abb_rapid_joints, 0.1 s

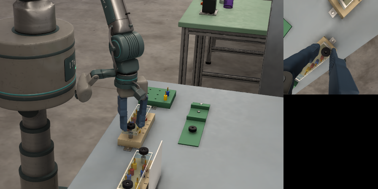R joints 46 51 97 0 31 -159, 433 -413 68, 1 0 -100, -92 -39 -1, 33. Torso joints 313. Camera 601 -1638 752, -9 90 -43, 99 11 3
MoveAbsJ [45.8,50.7,97.4,0.5,31.0,-159.3], vmax, fine, tool0;
g_MoveTo 32.9;
Set_torso [313.2];

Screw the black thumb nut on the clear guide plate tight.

MoveAbsJ [45.7,51.1,97.0,0.6,31.2,-163.3], vmax, fine, tool0;
g_MoveTo 22.9;
